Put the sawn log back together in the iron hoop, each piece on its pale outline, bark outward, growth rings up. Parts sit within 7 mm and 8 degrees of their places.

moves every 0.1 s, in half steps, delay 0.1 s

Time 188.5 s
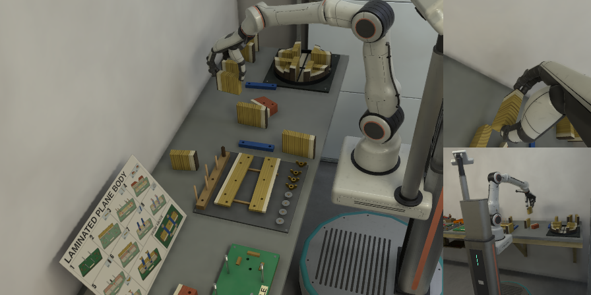C542 R481766656500600501411500546092t522510676i534624678m509622678r486560580l469559572e594680582

hold
hold
hold
hold
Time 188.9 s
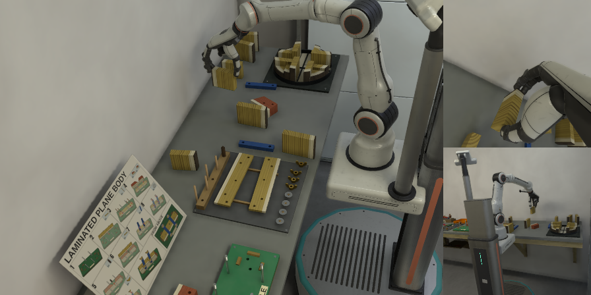C542 R480768659501600500411501546092t522510676i534624678m509622678r486560580l469559572e591681585

hold
Rt500517499i500491500r499501499
hold
hold
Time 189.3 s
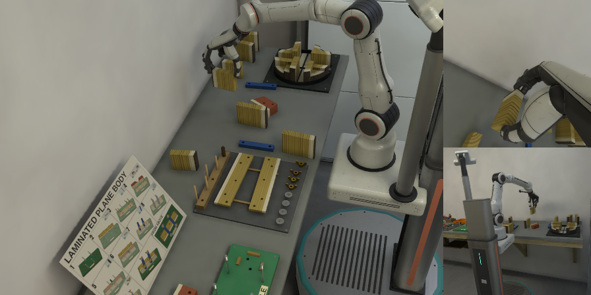C542 R480768658501600500411501547092t521510676i534624678m509622678r486561579l469559572e591681585

R515498511500506500500
R530498525500512500500
R549498541500520500500
R566498553500526500500
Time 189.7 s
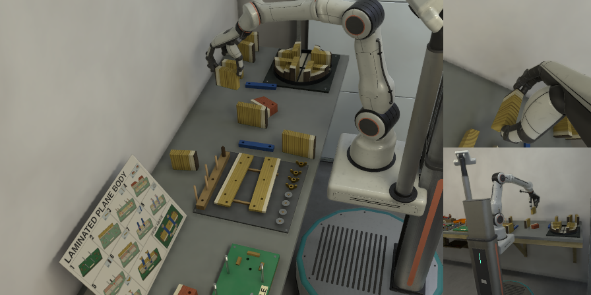C542 R484768662500600500414500552092t521510676i534624678m509622678r485561579l469559572e592681585

R577500562500530500500
R582500569500532500500
R583500571502534499500
R583500571502536499500
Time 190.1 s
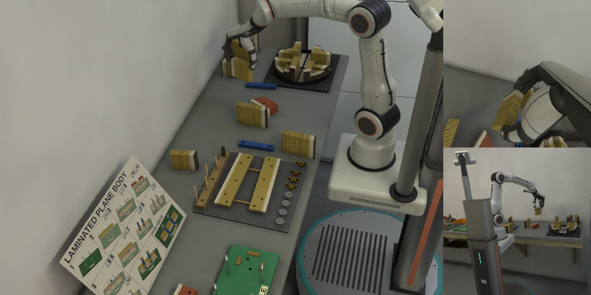C542 R500768676499600499429500570092t521510676i534624678m509622678r485561579l469559572e596680584

R582500569500534497500
R583500571502534496500
R584498572502534496500
R583500571502534499500
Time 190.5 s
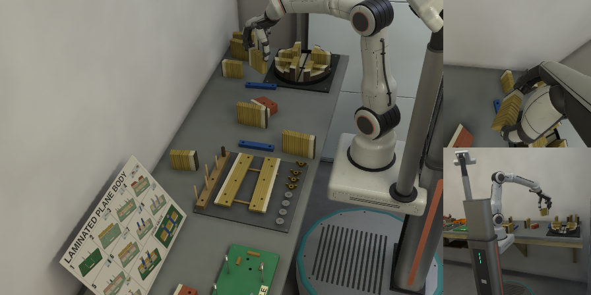C542 R520769694500600499452501588092t521510676i534624678m509622678r485561579l469559572e599680586

R583500571502534499500
R583500571502534496500
R583498571502536496500t502518500m499492499
R583500571502536499500
